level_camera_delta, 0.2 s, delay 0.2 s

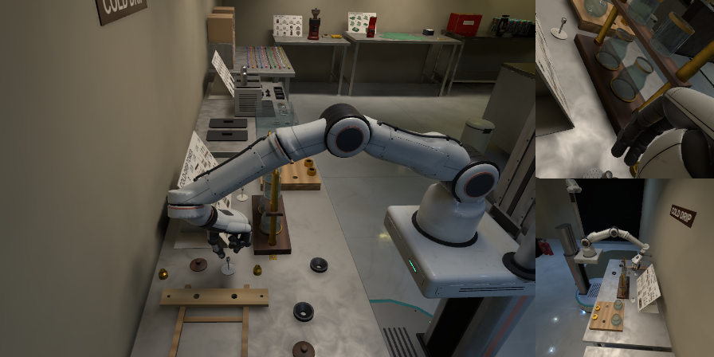R -103 747 778, 0 100 1, 73 -1 69, 26, tips 21 43 176, 34 90 178, 9 90 178, -14 57 93, -30 56 84. Base. Camera 840, 2 53 85, 100 -3 0

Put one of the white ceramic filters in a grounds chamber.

R500505500499500500499t500500500i500500500m500500500r500500499l501500499
